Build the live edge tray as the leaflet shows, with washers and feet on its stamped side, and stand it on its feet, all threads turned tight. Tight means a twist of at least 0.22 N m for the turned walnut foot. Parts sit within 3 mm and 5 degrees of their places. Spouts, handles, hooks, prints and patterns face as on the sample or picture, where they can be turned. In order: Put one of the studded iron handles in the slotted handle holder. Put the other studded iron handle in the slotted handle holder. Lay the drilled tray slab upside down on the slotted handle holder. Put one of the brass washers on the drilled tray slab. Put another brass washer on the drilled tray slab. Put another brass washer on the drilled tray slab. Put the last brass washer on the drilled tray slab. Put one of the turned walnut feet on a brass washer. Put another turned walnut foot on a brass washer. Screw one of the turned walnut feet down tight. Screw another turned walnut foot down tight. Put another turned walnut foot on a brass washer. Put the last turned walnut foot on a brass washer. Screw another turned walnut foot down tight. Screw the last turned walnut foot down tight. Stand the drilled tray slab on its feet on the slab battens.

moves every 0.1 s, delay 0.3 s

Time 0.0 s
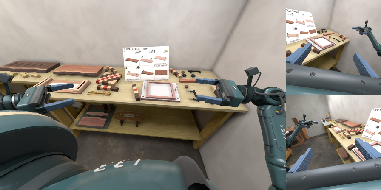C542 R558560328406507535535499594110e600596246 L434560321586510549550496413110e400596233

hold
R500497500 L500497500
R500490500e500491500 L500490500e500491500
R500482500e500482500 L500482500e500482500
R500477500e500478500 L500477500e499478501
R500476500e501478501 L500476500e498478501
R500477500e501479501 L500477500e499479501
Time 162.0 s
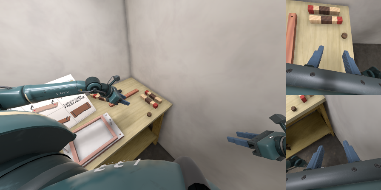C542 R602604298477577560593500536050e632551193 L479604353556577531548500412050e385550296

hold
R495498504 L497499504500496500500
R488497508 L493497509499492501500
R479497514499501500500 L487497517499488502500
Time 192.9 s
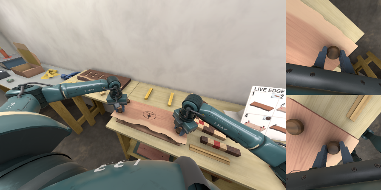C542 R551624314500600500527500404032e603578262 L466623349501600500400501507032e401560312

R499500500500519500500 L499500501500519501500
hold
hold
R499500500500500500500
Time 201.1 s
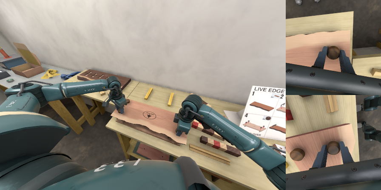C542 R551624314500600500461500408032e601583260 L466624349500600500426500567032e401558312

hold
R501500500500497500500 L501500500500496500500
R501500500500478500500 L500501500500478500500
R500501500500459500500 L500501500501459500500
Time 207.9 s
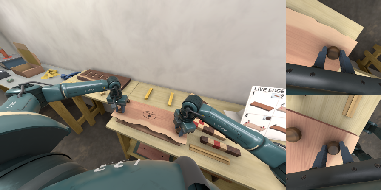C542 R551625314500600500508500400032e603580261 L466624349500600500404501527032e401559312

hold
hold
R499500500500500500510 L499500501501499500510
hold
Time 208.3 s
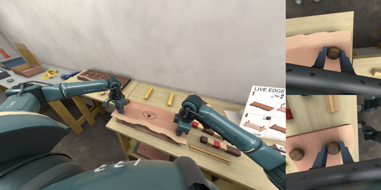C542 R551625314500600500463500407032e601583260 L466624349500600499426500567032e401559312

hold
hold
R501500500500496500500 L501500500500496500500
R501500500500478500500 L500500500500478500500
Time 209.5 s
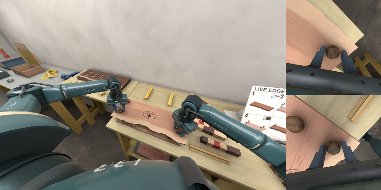C542 R551625314500600500551500414042e604577262 L466624349500600500402500482042e401560312

R500500500500449501500 L500500500501448500500
R500500500500448500500 L500500500500448500500
R500500500500448500500 L500500500500448500500
R500500500500448501500 L500500500501448500500
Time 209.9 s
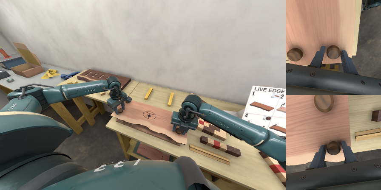C542 R551625314500600500597500475042e606572263 L466624349500600500443500418042e401561311

R500500500500448501500 L500500499501448500500
R500500500500448500500 L500500500500448500500
R500500500500448500500 L500500500500448500500
R500500500500449500500 L500500500501449500500
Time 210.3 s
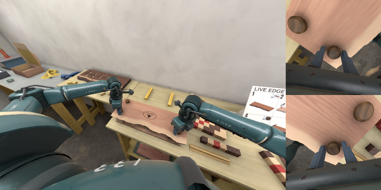C542 R551625314500600500586500551042e607568264 L466624349500600500519500402042e401562311

R500500500500449500500 L500500500501449500500
R500499500500449500500 L500500500501448499500
R500500500499448500500 L500500500500448499500
R500500500499448501500 L500500500500448500500e500501500
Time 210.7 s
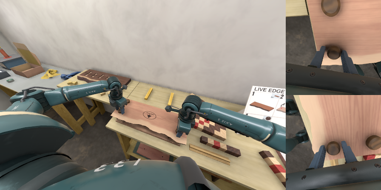C542 R551625314500600500524500597042e608564266 L466624349500600500583500444042e402564310

R500500500500448501500 L500500500500448500500
R501500501500448500500 L500500500500448500500
R500500500500449500500 L500500500500449500500
R500500500500449500500 L500500500500449500500
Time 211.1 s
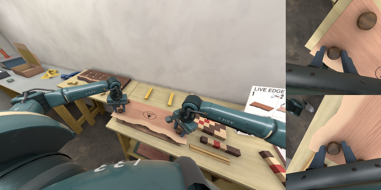C542 R551625314500600500449500586042e608560267 L466624349500600500598500519042e402566310

R500500500500448500500 L501500500501448500500
R500500500500448500500 L501500500501448500500
R500500500500452500500 L500500500500452500500
R500500500499471500500 L500500500500470500500
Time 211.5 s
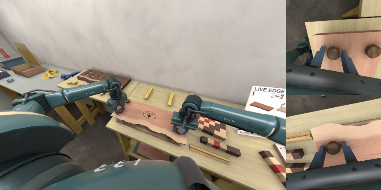C542 R551625314500600500403500524042e608557267 L466624349500600500555500583042e402567309

R500500500499490500500 L500500500
R500500500
R500500500500500500485 L500500500500500500485
hold
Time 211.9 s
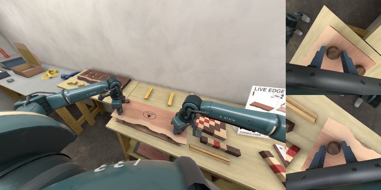C542 R551625314500600500408500461042e608555268 L466624349500600500493500600042e402569309

hold
hold
R500500500500504500490 L500500500500504500490
R500500500501522500490 L500500500500521500490
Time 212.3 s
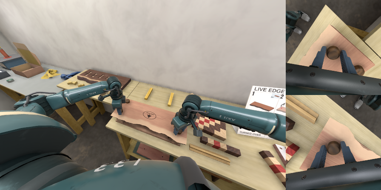C542 R551625314500600499409500459034e608555268 L466624349500600500492500600033e402569309

R500500500501541500490 L500500500500539500500
R500500500500550500500 L500500500499547500500
R500500500500552500500 L499500500499549500500
R500500500500551500500 L499500500499549501500
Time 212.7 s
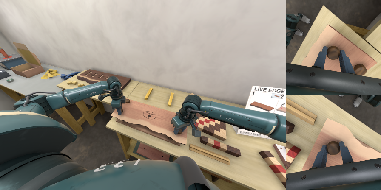C542 R551625314500600500404500473032e608556268 L466624349500600500506500600032e402569309

R500500500500551500500 L499500500500549501500
R500500500500552499500 L499500500500549501500e500493503
R500500500500552499500 L499500500499549501500
R500500500500551500500 L499500500499549501500
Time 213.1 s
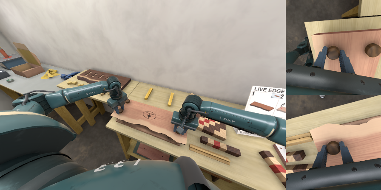C542 R551625314500600500412500547032e608559267 L466624349500600500571500570032e402567309

R500500500500551500500 L499500500500549501500
R500500500500552500500 L499500500500549501500
R500500500500552500500 L499500500500549501500
R500500500500551500500 L499500500500549501500
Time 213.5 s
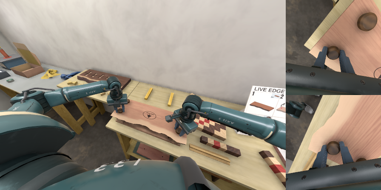C542 R551625314500600500471500596032e608562266 L466624349500600500600500503032e401565310

R500500500500551500500 L499500500500549501500
R500500500500551500500 L499500500500549501500
R500500500500552499500 L498501500500549501500
R500500500500552499500 L498501500500549501500
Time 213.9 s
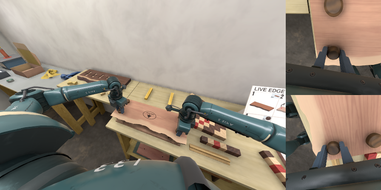C542 R551625314500600500547500588032e607565265 L466624349501600500575500434032e401564310

R500500500500550500500 L498501501500548501500
R500500500500542500500 L498501501500540501500
R500500500500533500500 L498500501500532501500
R500500500500529500500 L498500501500529501500
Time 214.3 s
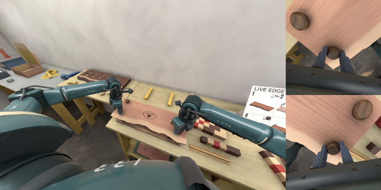C542 R551625314500600500596500530032e606569264 L466624349501600500511500401032e401563311

R500500500500526500500 L498500501500526501500
R500500500500517500500 L500501500500517501500
hold
hold
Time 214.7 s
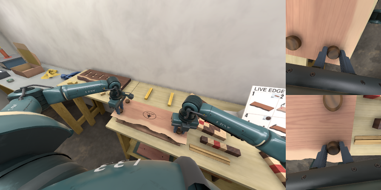C542 R551625314500600500597500476032e606572263 L466624349501600500460500408032e401562311

R499500500499511500500 L501500499500501499500
R500500500499522500500 L501500499500503499500
R499500500500527500500 L501500499500513500500
R499500500500526499500 L501501499500523500500
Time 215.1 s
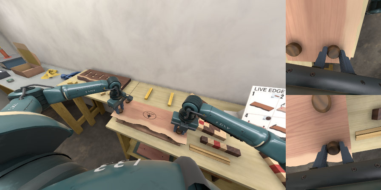C542 R551625314500600501593500462032e606573263 L466624349500600500447500415031e401562311

R499500500500516500500 L500500500499527500500
L499500500499526500500
R500500501500502500500 L500500500500517500500
hold
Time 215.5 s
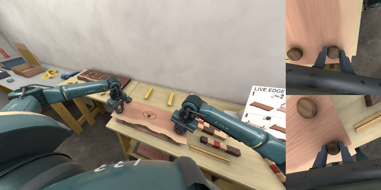C542 R551625314500600500574500433032e604575263 L466624349500600501433500426031e401561311

L499500500500502500500
hold
hold
L499500500500510500500
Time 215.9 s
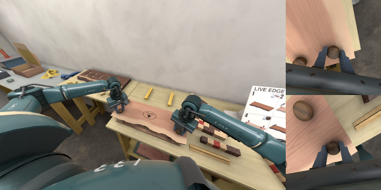C542 R551625314500600500571500430031e604575262 L466624349500600500417500445031e401561311

L499500500500520500500e501495502
L500500500500524501500
L499500500500523501500
L499500499499515500500
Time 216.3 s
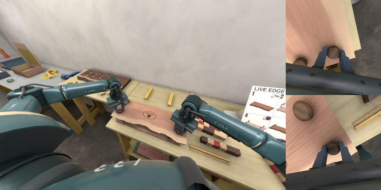C542 R551625314500600499571500429031e604575262 L466624349500600500414501449031e401561311

L499500500499506500500
hold
hold
L499501500500507500500
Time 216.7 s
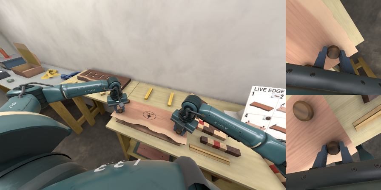C542 R551625314500600499571499429031e604575262 L466624349500600500403500476032e401560312

L499501500500513500500
L499500500500514501500
L499500500500513501500
L499500500500508500500
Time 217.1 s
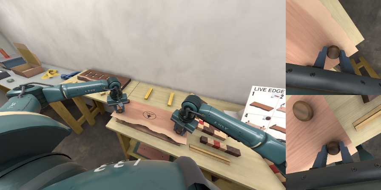C542 R551625314500600499571499429031e604575263 L466625349501600500402501480032e401560312

hold
hold
L499500499500511500500
L499500499500520500500
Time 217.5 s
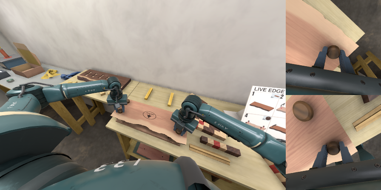C542 R551625314500600499571499429031e604575263 L466624349500600500400500497031e401560312

L499500500499523501500
L499500500499523501500
L499501500500515500500
hold
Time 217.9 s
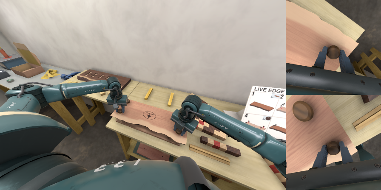C542 R551625314500600499571499429031e604575263 L466624349501600500401501511032e401559312

hold
R499500500501516500500
R499500500501529500500
R500500501500522500500
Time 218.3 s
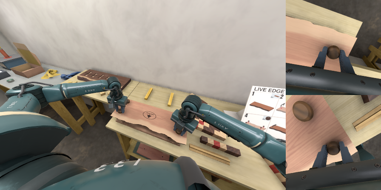C542 R551625314500600499571499429031e604575263 L466624349501600500405501532031e401559312

R500500501
R500500501500503500500
hold
R499500501500502500518 L499500500500500501519
